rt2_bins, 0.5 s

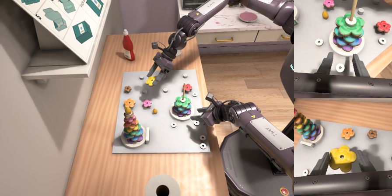R 678 -146 153, 57 38 -73, 40 -90 -16, 61. L 476 12 77, 54 -45 -71, -64 -77 0, 44. Camera 626 551 856, 8 -63 -77, -100 -4 -7

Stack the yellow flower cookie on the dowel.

0 63 167 186 121 96 113 123 123 135 120 128 128 128 153
